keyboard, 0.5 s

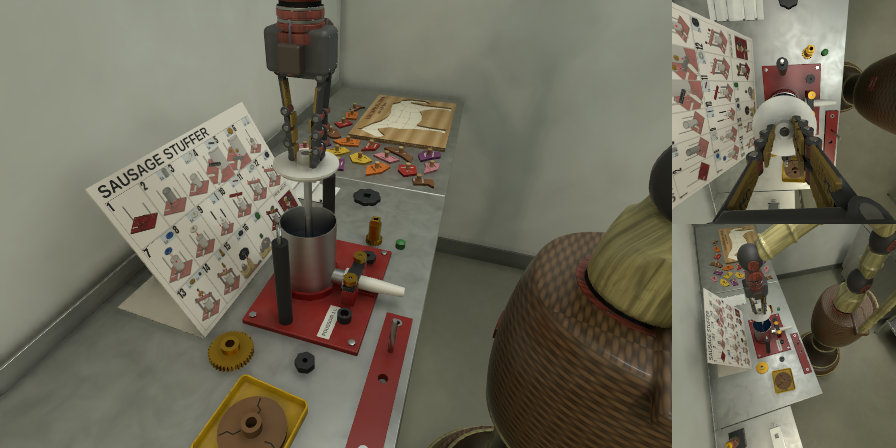R -44 270 584, 1 100 0, 95 -1 -31, 27. Camera 560, 1 58 81, 100 -2 0

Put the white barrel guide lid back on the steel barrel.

> f4 s1 x10
